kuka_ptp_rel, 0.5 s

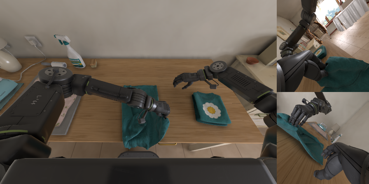R joints 55 61 -65 82 128 -64 -81, 508 -253 922, 4 30 -95, 12 95 30, 45, tips 13 10 105, 17 68 105, 3 68 105, -10 68 102, -23 70 92. L joints 78 20 -106 116 52 -28 22, 326 -133 907, 0 -24 -97, 0 97 -24, 0, tips 12 -31 104, 18 -41 105, 3 -39 106, -10 -38 102, -24 -40 92. Torso joints 742. Base. Head 0 54. Camera 127 -2 1402, 58 0 -81, 0 -100 0

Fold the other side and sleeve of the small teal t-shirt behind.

R: PTP_REL {A1 -0.02, A2 -0.01, A3 0.02, A4 -0.09, A5 0.05, A6 -0.05, A7 -0.08}
R: GRIP(45.5)
L: PTP_REL {A1 0.58, A2 10.87, A3 -1.76, A4 6.05, A5 0.17, A6 8.07, A7 -4.24}
